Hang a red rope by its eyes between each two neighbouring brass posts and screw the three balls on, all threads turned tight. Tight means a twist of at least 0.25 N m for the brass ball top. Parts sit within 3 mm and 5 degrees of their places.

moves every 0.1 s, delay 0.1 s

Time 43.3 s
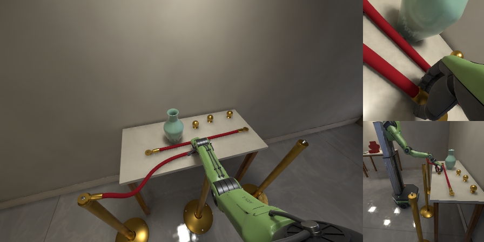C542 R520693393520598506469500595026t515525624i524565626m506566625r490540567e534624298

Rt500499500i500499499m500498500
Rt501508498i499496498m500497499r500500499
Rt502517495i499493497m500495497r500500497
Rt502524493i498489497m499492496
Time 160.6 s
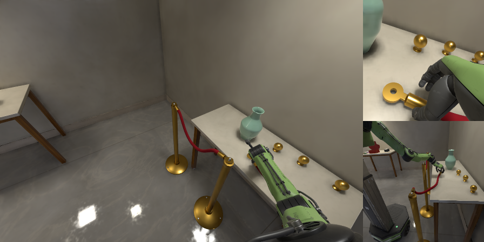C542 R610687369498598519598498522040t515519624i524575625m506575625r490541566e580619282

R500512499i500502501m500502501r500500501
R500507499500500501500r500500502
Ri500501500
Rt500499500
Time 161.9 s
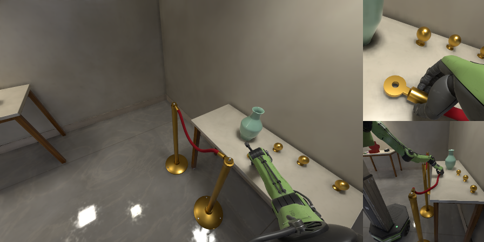C542 R610692369495598519597501523025t515526624i524565626m506566626r490540566e578620284

Rt501509498i499496499m500496498r500500499
Rt502519494i499491497m500493496r500500497
R499498500t502527491i498488496m500489495
R499489500499500498500r500500497
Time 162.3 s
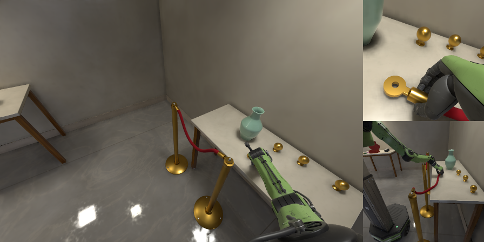C542 R610692368495598519597501523022t515527624i524564625m506565625r490540564e578620284

R499478500499501497500i498487496m499488496r500500497
R498466501499501496500
R496458500500502495500m499488495r500500497
R490454499500501495500
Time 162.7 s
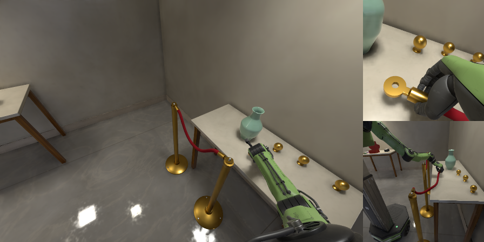C542 R609679369501598518598495521021t515528624i523564625m506564625r490540561e582618281

R481455497500501496500r500501497
R471459497499500498500
R464464497499499500500
R458470496499498502500r500501498
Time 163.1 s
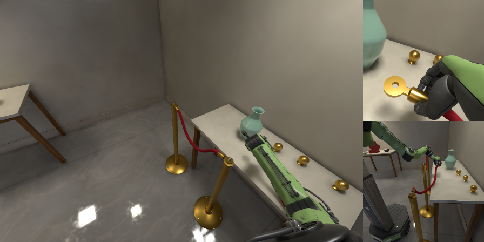C542 R599662367504598517597492521021t515528624i523564625m506564625r490541558e585617279

R456474495500498504500
R455476493501497504500
R455477489501496505500
R458481480501495504500
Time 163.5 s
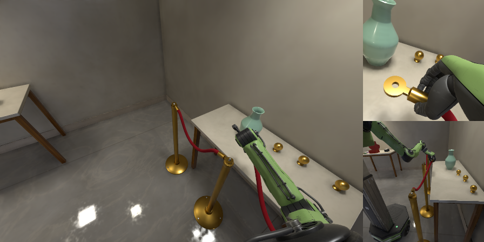C542 R583653364499598518597496524021t515528624i523564625m506564625r490542556e582619279

R462485472501494503500
R468490463500493501500
R474496460500492501500
R482507466500491501500
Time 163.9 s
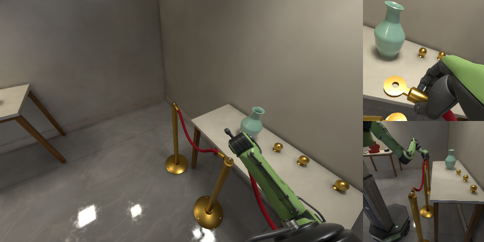C542 R569647352495598519594498533021t515528624i523564625m506564625r490542556e582622273

R488515475500492501500
R494519487499493501500
R498519496499495501500
R500512500
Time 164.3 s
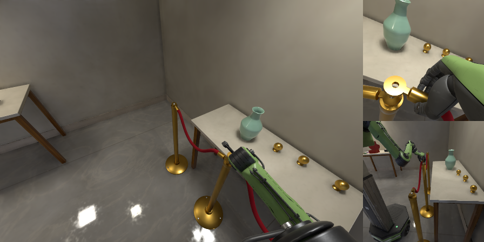C542 R565653343492598518590499543021t515528624i523564625m506564625r490542556e585622262

hold
R499500500
hold
hold
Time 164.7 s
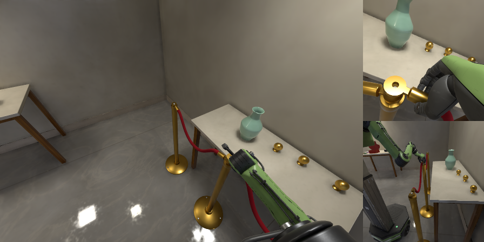C542 R565655343491598518590500544021t515528624i523564625m506564625r490542556e585623261

hold
hold
hold
hold
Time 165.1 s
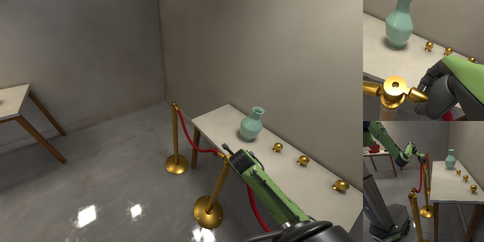C542 R565655343491598518590500544021t515528624i523564625m506564625r490542556e585623261

hold
hold
hold
hold
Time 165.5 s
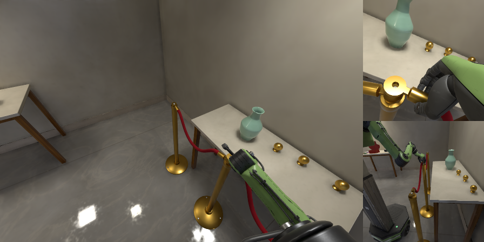C542 R565655343491598518590500544021t515528624i523564625m506564625r490542556e585623261

hold
hold
hold
hold
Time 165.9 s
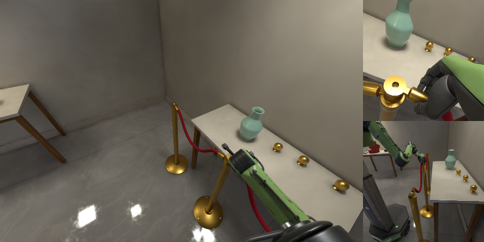C542 R565655343491598518590500544021t515528624i523564625m506564625r490542556e585623261

R500502499t503527490i498486495m500487495r500501500
R501504499500501501500t504529489i498485494m500486494
R501505499t504530489
R500505500
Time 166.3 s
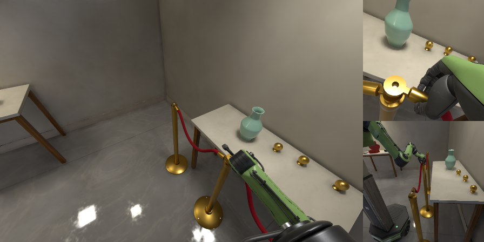C542 R565656343491598518590501543021t515528624i523564625m507564625r490543556e585623260

R500505501500499500500
R500504501500498500500
R500504500
R500505500500499500500
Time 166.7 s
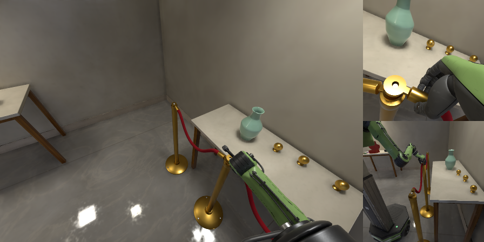C542 R566658343490598518590501544021t515528624i523564625m507564625r490543556e585623260

R500506500500499500500
R500507500500498500500
R500507500500498500500
R501507500500498500500
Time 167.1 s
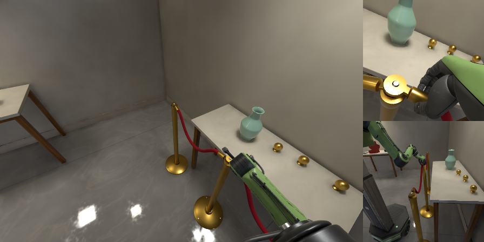C542 R566661343489598517589501546021t515528624i523564625m507564625r490543556e585623258

R501506501
R501506501500499500500
R500506501
R499506501500499501500
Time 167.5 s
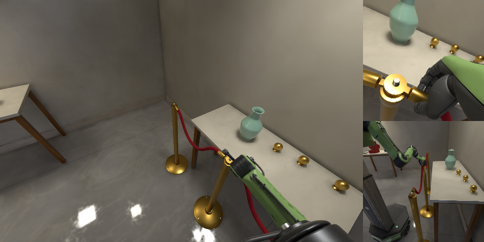C542 R566664343489598517588502548021t515528624i523564625m507564625r490543556e585623257

R499505501
R500505501
R500504500499500500500
hold
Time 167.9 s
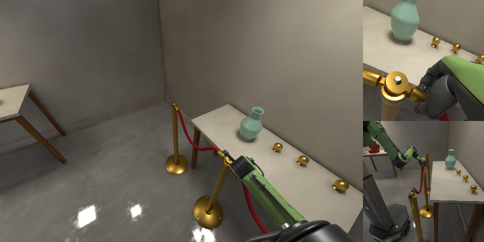C542 R566665344488598518587502549021t515528624i523564625m507564625r490543556e585624257

hold
Rt503523492i499489497m499489495
Rt501508498i500496499m499496499
Rt500499500i500501500m500501500
Rt500498500i500502500m500502500
Rt500497500i500503500m501503500
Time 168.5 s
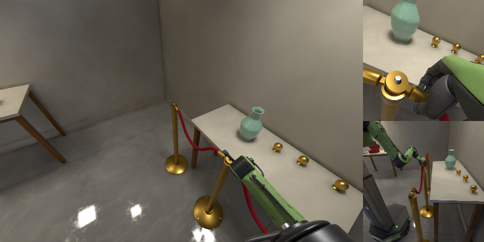C542 R566665344488598517587502549023t516527624i524565625m507565625r490543556e585624257

Rt500496500i500504500m500504500
R500499500t500488500i500512500m500512500r500498504
Rt500482500i500520500m499519500r500497506
Rt500483500m500518500r500497507
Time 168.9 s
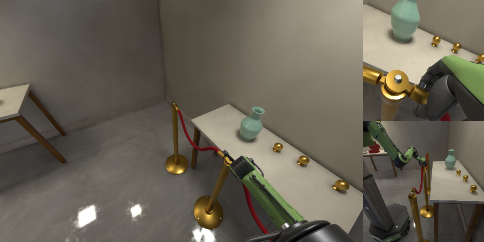C542 R566666344488598517587503549034t515522624i524571625m507571625r490543557e585624257

Rt500490500i500511500r500499506
Rm500504500
hold
Rr500500501
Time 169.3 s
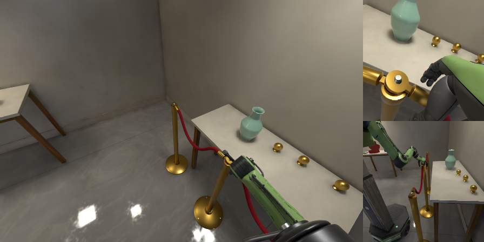C542 R566666344488598517587503549068t515505624i524588625m507588625r490540565e585624257

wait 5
R500497500
R499483500501501498500
R499466500501501496500
R499455501500497492500
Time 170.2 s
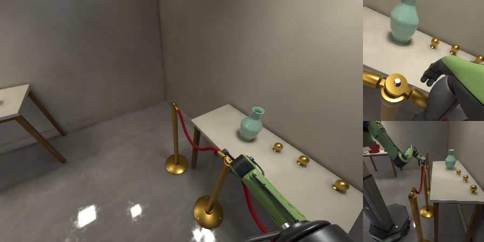C542 R566661344489598518588501548068t515505624i524588625m507588625r490540566e585623258

R498454503498492490500
R498466506495485488500
R497480508493479487500
R497490509491476487500
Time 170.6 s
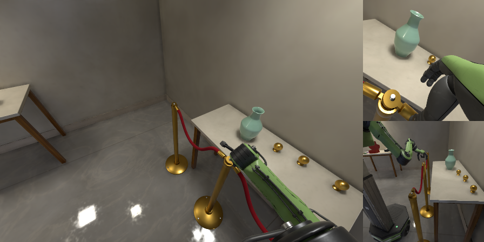C542 R566645345504599512576490565068t515505624i524588625m507588625r490540566e588620265

R497493509492476487500
R497495508492476487500
R496495508492475486500
R496495508492475486500
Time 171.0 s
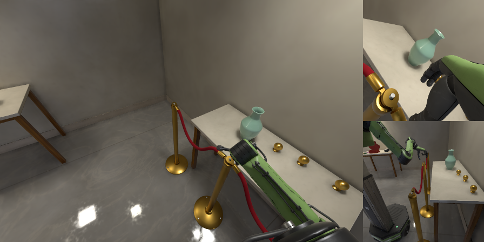C542 R565642349520598504546487588068t515505624i524588625m507588625r490540566e586620268

R496496508492476485500
R497496507492476485500
R496495507493476485500
R496495507493476484500
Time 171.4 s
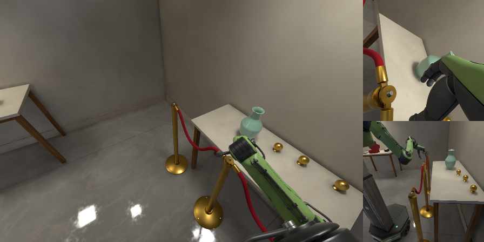C542 R564640352540592504511491599068t515505624i524588625m507588625r490540566e585621270

R496496507493477484500
R496496507494477484500
R497496506494477483500
R497496506494478483500
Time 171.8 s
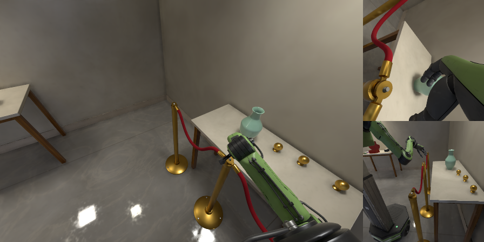C542 R564638355556582511481500598068t515505624i524588625m507588625r490540566e583622270

R497496506494478482500
R497496506494478482500
R497497505495479482500
R498497504496482484500
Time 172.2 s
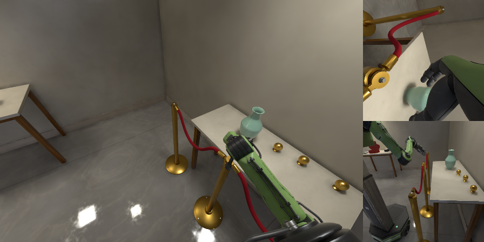C542 R563636358570567524454516587068t515505624i524588625m507588625r490540566e581623271

R498498503496486487500
R499499502498492492500
R499500501499497497500
hold
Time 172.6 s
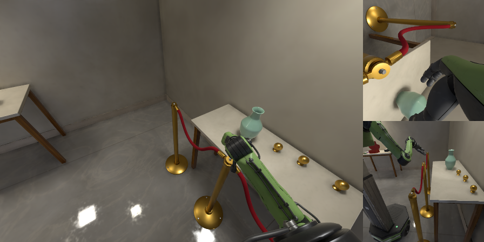C542 R563634359574557534443528577068t515505624i524588625m507588625r490540566e580624270

hold
B499500499
B494500493
B484500482
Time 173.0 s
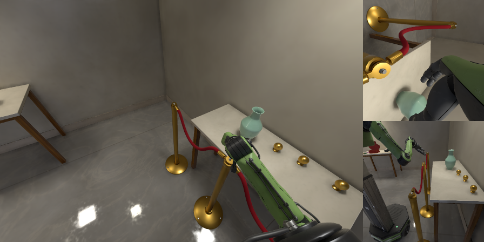C542 R563635359574557534443528577068t515505624i524588625m507588625r490540566e580624270

B472501468
R502498496 B460502455
B451502445
R502498497 B442503437
